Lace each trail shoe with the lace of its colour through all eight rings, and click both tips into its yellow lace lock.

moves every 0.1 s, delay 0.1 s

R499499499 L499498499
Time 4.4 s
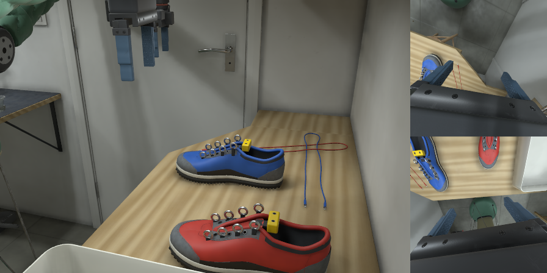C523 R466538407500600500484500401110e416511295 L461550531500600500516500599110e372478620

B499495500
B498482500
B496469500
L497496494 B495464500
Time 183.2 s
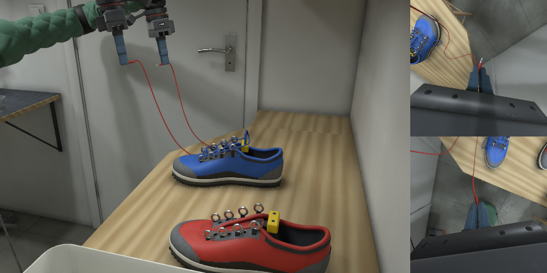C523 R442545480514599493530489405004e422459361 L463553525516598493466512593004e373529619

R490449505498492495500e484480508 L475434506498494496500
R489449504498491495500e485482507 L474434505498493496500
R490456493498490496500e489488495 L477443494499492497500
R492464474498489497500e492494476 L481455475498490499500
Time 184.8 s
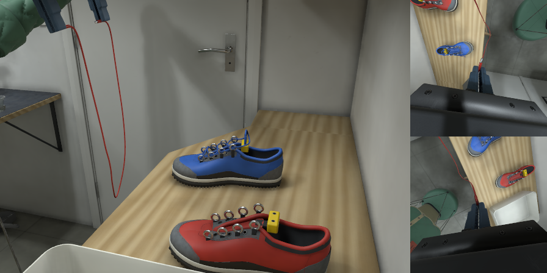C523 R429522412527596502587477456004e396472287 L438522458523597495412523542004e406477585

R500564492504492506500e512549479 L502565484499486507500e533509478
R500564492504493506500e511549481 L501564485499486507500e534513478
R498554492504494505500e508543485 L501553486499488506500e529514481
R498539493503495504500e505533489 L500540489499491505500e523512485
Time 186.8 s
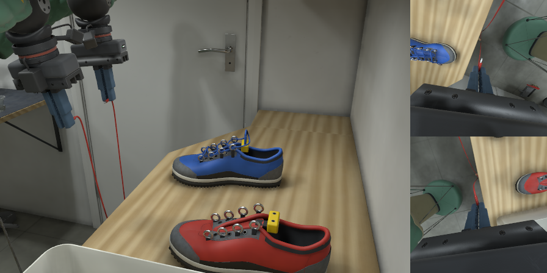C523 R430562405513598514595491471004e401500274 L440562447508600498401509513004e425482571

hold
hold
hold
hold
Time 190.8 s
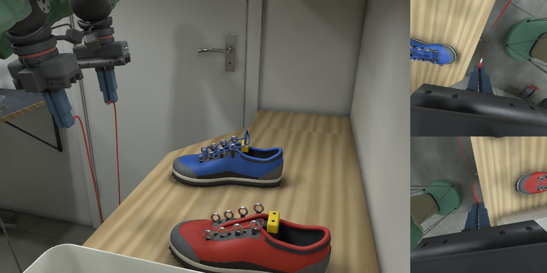C523 R429562405514598514595491470004e401500274 L442564446508600498401508511004e426483570

L544532478500493501500e531511467
R500499499 L549535475500492501500e534515464
R501499499 L550536475500491501500e534518462
R505501498 L550533477500491500500e531520464
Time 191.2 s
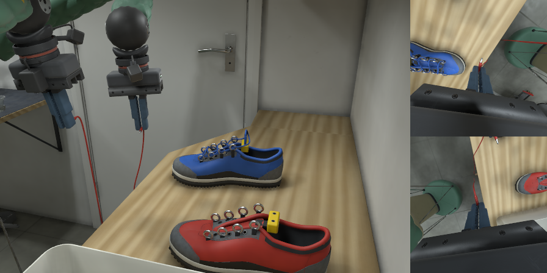C523 R430562405513598514595491470004e401500274 L462578436505600499400505500004e437487558

R510503498501499501500 L553532480500491500500e530523464
R514504497 L556530482500491500500e527523466
R516505496501500501500 L559529484500491500500e526525465
R517505496501501501500 L560527485500492500500e524526466
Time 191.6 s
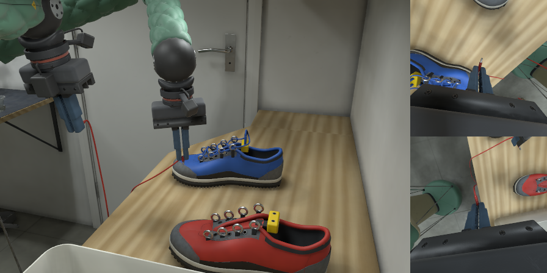C523 R435564404512598515596493471004e401502274 L485593427504600500401504487004e449495543

R517505496502500501500 L561526486499492500500e523527465
R517505497 L560525487499491500500e522529464
R516504497501500501500 L561525488500491501500e521531461
R516504497 L560524491500492501500e519532461
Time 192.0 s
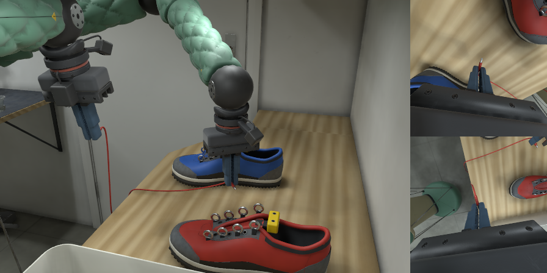C523 R444567402510598517596495471004e401506273 L512605420501600501404501474004e458505529

R517505497501500501500 L560523495499492500500e518534461
R517505497501500501500 L552520498499492500500
R516505497501500501500 L540518499500494499500
R517504497501500501500 L523513500500497499500
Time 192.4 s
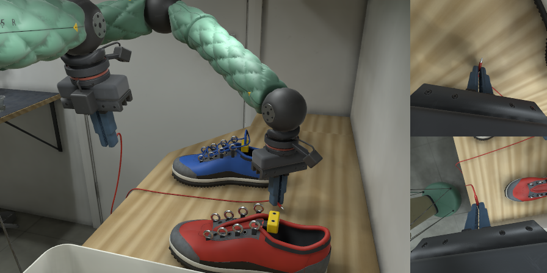C523 R451570400508598518596498471004e402509272 L536616418499600500407499463004e464516515

R515504497501500501500 L509508501
R512503498501500501500 L501504501
R508501499 L499501501500500500518
R504500500
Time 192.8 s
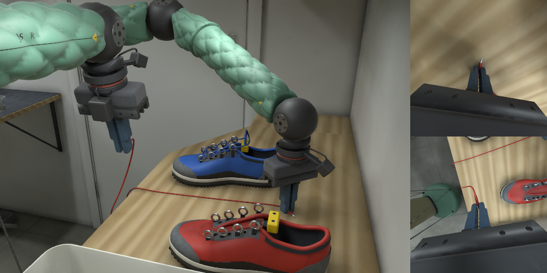C523 R458572398506598520596500471004e403513272 L540620417500600501408500461004e465521511

hold
hold
L499498500
L499494500
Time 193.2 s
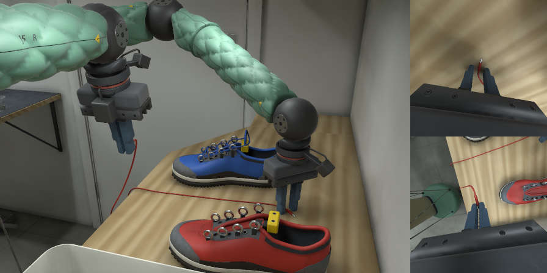C523 R458572398506598520596500471004e404513272 L540620417500600501408500461022e465521511

L499487501
L499476501499501499500
L498466500497504499500
L496457499494509498500
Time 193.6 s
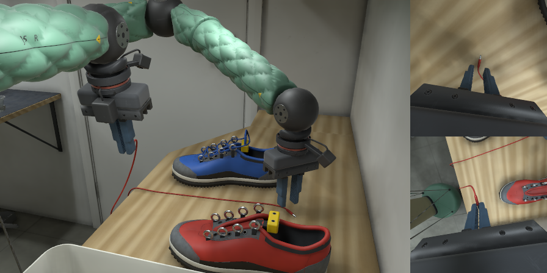C523 R459572398506598520596500471004e404513272 L540613417500600500407500463022e465518512

R500499501 L495451498491514497500e495491516
R506500501499500498500 L492446496488519497500e494493520
R514501501498501495500e507499507 L488446496486521498500e493499524
R529503501496502489500e510497510 L479450497485522499500e493504527
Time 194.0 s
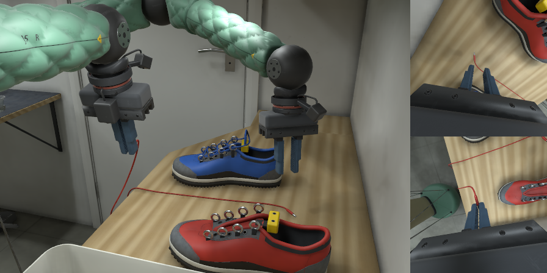C523 R460573398508598519596498471004e404513273 L537591415502599484401500486022e461511522

R544504500495503484500e513497514 L469454497485522500500
R551504497494503481500 L463460498487520503500
R553504493493503480500 L461465497489517506500
R551502489493503480500e511502511 L463475495495511512500
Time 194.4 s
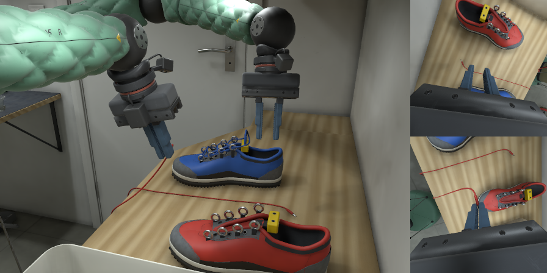C523 R480575397532594510591473468004e408510277 L524572414492593465402498517022e457511537

R543500488494503483500e509500510 L468487495501504518500
R530498489496502488500 L471493493506499522500
R516498494498501493500 L474497493508497524492
R505498497 L477498491507497521500
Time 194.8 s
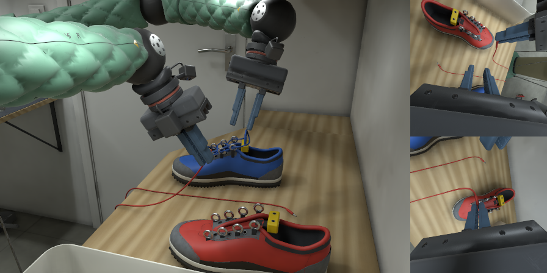C523 R496575392550586502582453468004e411510280 L511567413466589468406472521022e457513536

L480499490506498517500e510507474
R499498500500500499500 L485502488504498510500
L488505486502499504500
R499499501 L491506485
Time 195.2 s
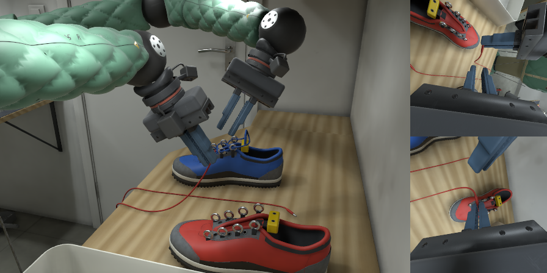C523 R497575392552585501581451468004e411510280 L503568408449582473414451515014e460514528

L492506485
L494504489
L496502493
L497500497
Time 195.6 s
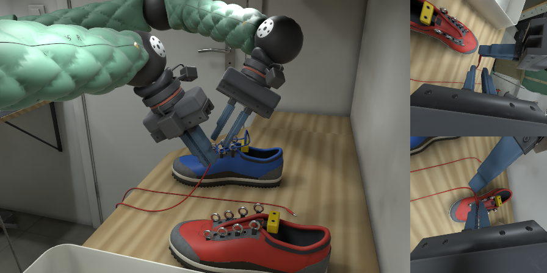C523 R497576392552585501581451468004e411510280 L501571402449582474414451515014e461515524

hold
hold
hold
hold
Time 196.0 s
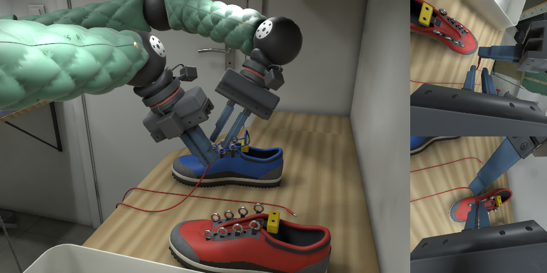C523 R497575392552585501581451468004e411510280 L500571402449582474414451515014e462515524

hold
R499499501 L499499502
R499499502
hold
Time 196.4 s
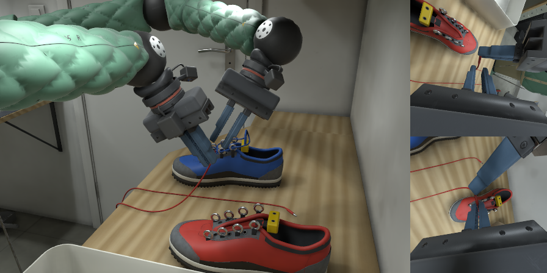C523 R497576392552585502581451468004e411510280 L500571402449582474414451515014e462515524

hold
hold
L497501499
L495505497
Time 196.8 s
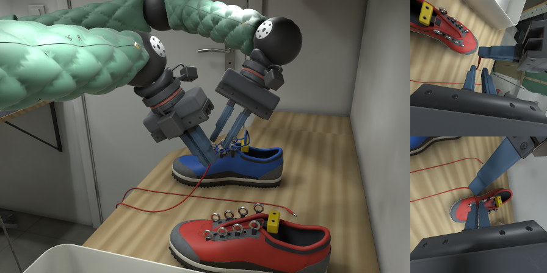C523 R497576392552585501581451468004e411510281 L500571402449582474414451515014e462516524

L494508495499499500500
L494508494
L495505496
L497502498500500500486
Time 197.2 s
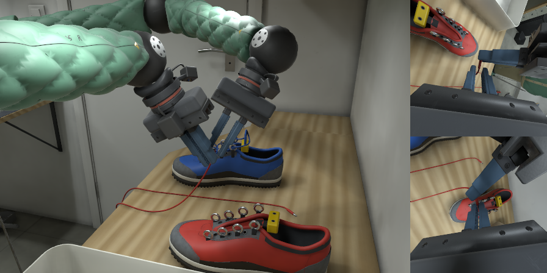C523 R497576392552585501581451468004e411510281 L498575400449581473414451514014e462517524

L498500499
hold
hold
R499498501500500500510
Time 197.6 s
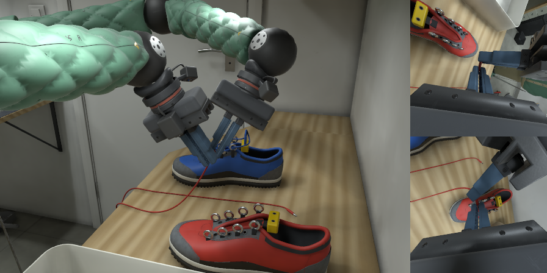C523 R497576392552585501581451468004e411510281 L498575399449581473414451514004e462518524

hold
hold
hold
R498499499500500500522 L499499501
